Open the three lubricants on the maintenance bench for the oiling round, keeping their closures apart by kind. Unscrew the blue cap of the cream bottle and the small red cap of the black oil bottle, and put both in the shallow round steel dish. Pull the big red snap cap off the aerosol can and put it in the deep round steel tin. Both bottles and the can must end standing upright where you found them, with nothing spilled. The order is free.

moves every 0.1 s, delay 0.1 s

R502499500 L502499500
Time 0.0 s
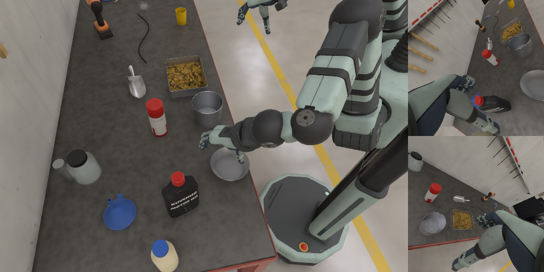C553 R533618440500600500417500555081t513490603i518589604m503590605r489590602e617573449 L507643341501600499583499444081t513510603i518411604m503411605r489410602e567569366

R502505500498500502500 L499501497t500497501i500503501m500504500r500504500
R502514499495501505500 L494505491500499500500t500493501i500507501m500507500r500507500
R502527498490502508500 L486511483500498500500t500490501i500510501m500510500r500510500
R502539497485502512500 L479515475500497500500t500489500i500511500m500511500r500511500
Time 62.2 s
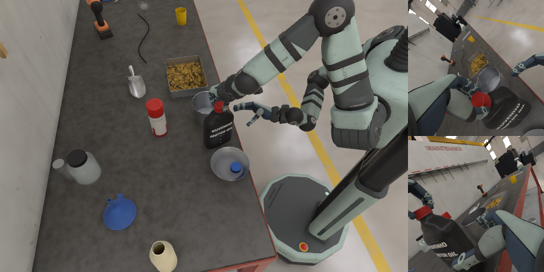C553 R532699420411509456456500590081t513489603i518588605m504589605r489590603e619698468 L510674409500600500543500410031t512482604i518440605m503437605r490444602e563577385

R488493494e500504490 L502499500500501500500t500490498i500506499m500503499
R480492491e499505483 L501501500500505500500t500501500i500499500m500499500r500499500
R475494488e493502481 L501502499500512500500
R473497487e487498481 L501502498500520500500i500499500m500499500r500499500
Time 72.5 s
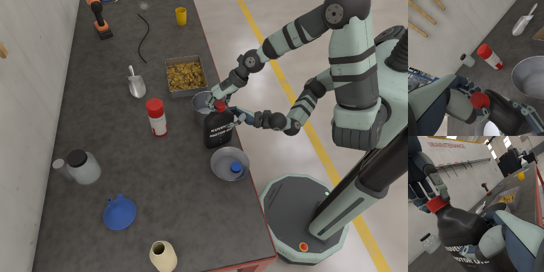C553 R514697411411508456456500590051t513509604i518572605m504572605r490572602e612697455 L508675411500600501596500527040t512486604i518435605m504431605r489438602e571575387

Lt500506500i499496500m500498500
Lt500501500m500501500
Lm500502500
L501499499500507500500
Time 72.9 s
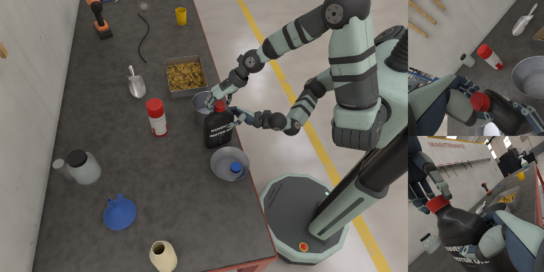C553 R514697411411508456456500590051t513509604i518572605m504572605r490572602e612697455 L508675411500600501596500527052t512494604i518430605m504428605r489429602e571575387

L501499498499519500500t500499500
L501499497499531501500
L501500498500540501500
L502499499500545500500
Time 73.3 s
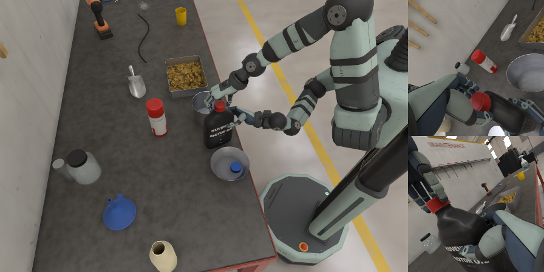C553 R514697411411508456456500590051t513509604i518572605m504572605r490572602e612697455 L508675410500600500600500495050t512492604i517430605m504429605r489429602e568572378

L502499499500546500500
L502499499500546500500
L503500499500547500500
L502499499499547501500
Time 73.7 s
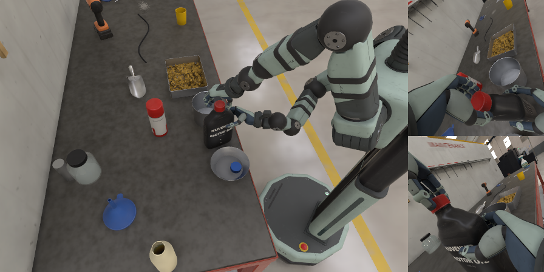C553 R514697411411508456456500590051t513509604i518572605m504572605r490572602e612697455 L509675410500600500576500435050t512492604i517430605m504429605r489429602e557573357

L502499499499547501500
L502499500500547500500
L502500499500546500500
L501500499499547501500
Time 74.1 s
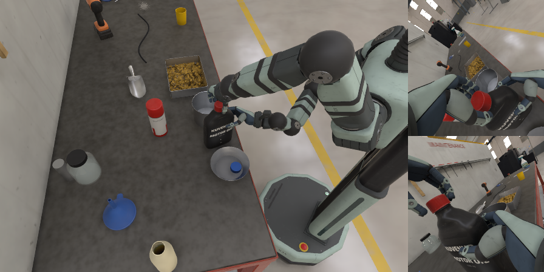C553 R514697411411508456456500590051t513509604i518572605m504572605r490572602e612697455 L509675410500600500527500404050t512492604i517430605m504429605r489429602e550578348

L501499499499546501500
L501499499499543500500
L501499499500537500500
L502500499500526500500
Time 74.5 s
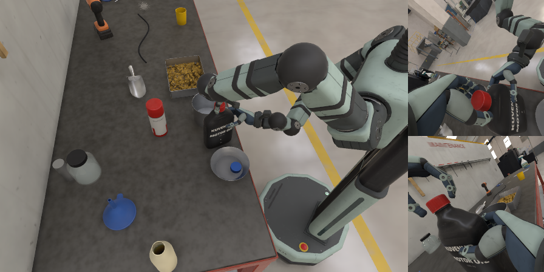C553 R514697411411508456456500590051t513509604i518572605m504572605r490572602e612697455 L509675409499600500462500408050t512492604i517430605m504429605r489429602e542585351

L502500499500512500500
hold
L502499500500500500500
hold
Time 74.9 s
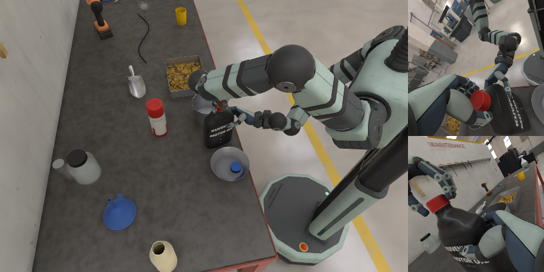C553 R514697411411508456456500590051t513509604i518572605m504572605r490572602e612697455 L509675409499600501441500419050t512492604i517430605m504429605r489429602e539587354

L502499500t500496500i500504500m500504500r500503500
L503499498t500494500i500505500m500505500r500505500
Li500505500m500505500
L502499499t500495500i500505500m500505500r500505500
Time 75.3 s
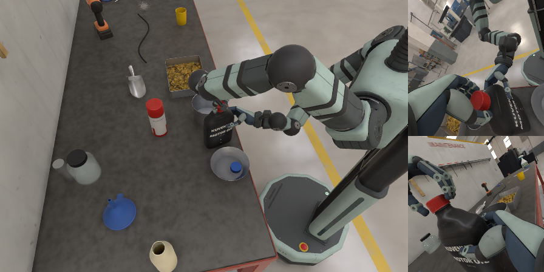C553 R514697411411508456456500590051t513509604i518572605m504572605r490572602e612697455 L509675408500600501441500419045t512490604i517433605m504432605r489431602e539587354

Lt500496500i500505500m500505500r500505500
Lt500496500i500505500m500501500r500505500
Lt500496500i501500500m500499500r500505500
L501499499t500496500i500499500r500505500
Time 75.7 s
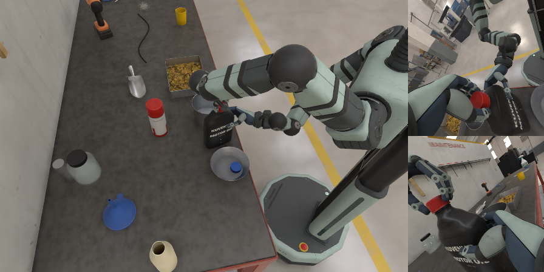C553 R514697411411508456456500590051t513509604i518572605m504572605r490572602e612697455 L509675408500600501441500419036t513484604i518437605m504435606r489437602e540587354

Lt500501500i500501500m500501500
Lt500496499i499506499m500504499
Lt501490498i500510498m500506498r501502499
Lt501485497i500511498m500506499r501503499
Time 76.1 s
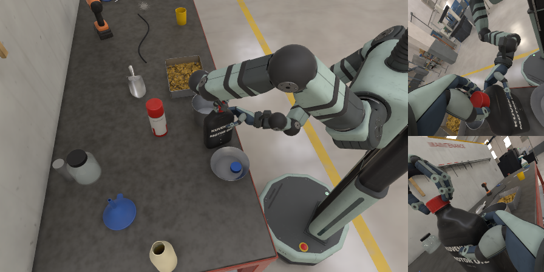C553 R514697411411508456456500590051t513509604i518572605m504572605r490572602e612697455 L509674408500600501441500419035t512483604i518437606m504434606r489441602e540587354

Lt501485497m500506499
Lt501484496i499511498m500506499
Rt501539488i498477496m501486497
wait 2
L501499500500487500500
L502499501500473500500
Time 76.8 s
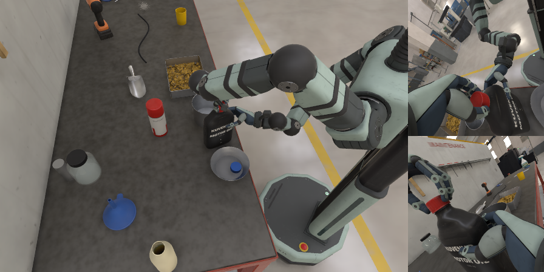C553 R514697411411508456456500590051t513509604i517572605m504572605r490572602e612697455 L509675408500600501442500418032t513481604i518438605m503436605r490442602e540586353

L502499501500463500500t501487497i500510498
L501499501500457500500t501485497i500511498
L501499502501454500500t500490498i500508499m500505499r500502500
L501499502501454500500t500488498i499509499
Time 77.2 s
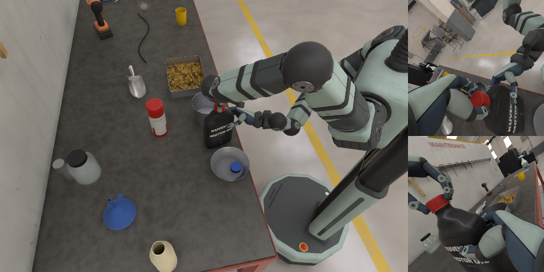C553 R514697411411508456456500590051t513509604i517572605m504572605r490572602e612697455 L510674408500600500486500401032t513481604i518438605m503436605r490442602e546581349

L500499502500453500500t501486497i499510498m500506499
L499500502500453500500t500490498i499508498m500505499
L499500501500454500500t500488497i499509498r500502499
L499500501500453500500t500486497i499509498m500505499r500502499
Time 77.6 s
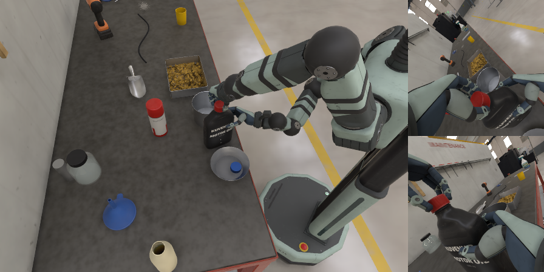C553 R514697411411508456456500590051t513509604i517572605m504572605r490572602e612697455 L510674409500600500551500414032t513482604i518438606m503436605r490442602e554575352

L499500500500454501500t500483496i499510498
L498500500500453501500r500501500
L498500500500453500500
L498500500500454500500
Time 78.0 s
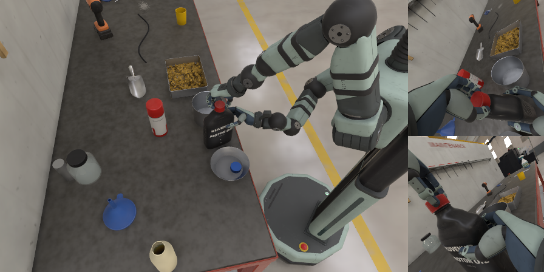C553 R514696411411508456455500589051t513509604i517572605m504572605r490572602e612697455 L509674410500600500593500463032t514482604i518439605m503436605r489443602e566570370

L498500499500459500500
L499499498500466500500
L500497498500480500500
L501496498
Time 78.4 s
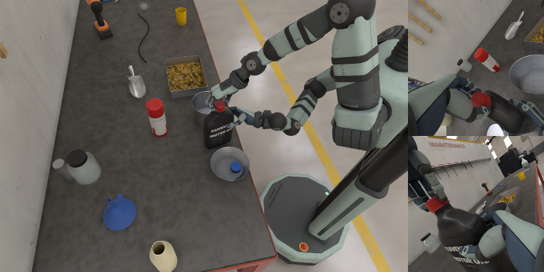C553 R514697411411508455455500589051t513509604i517572605m504572605r490572602e612697455 L508674410500600500598500521032t514483604i518439605m503437605r489444602e572574386

L501496498t498483496r500501500
hold
hold
hold
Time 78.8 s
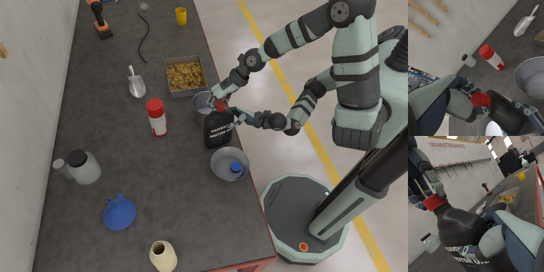C553 R514696411411508456455500589051t513509604i517572605m504572605r490572602e612697455 L508673410499600501596501527032t513483605i517439605m503437605r489444602e573574387

L501491499500503499500
L501482498499508499500
L502476494499515500500
L504476489500522500500
